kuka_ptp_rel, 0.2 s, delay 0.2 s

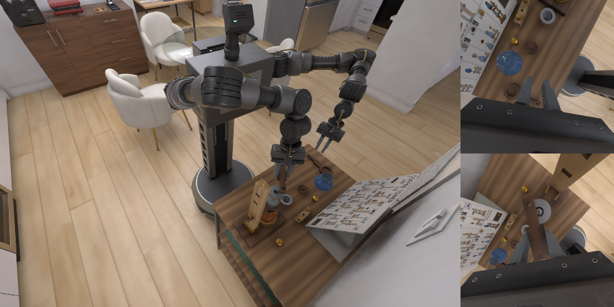R joints 124 1 -115 97 -70 23 39, 523 -56 305, 15 -11 -98, -59 -81 0, 33. L joints 101 57 -102 124 -63 6 -92, 462 263 205, 11 -36 -93, -94 -33 1, 21. Torso joints 715. Base. Camera 795 -466 953, -54 34 -77, 52 86 2

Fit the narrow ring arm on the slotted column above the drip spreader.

R: PTP_REL {A1 -0.10, A2 -0.76, A3 -1.26, A4 -2.37, A5 -0.55, A6 1.88, A7 5.84}
R: GRIP(24.7)
L: PTP_REL {A1 -0.08, A2 0.11, A3 -0.03, A4 0.06, A5 0.07, A6 -0.10, A7 -0.09}
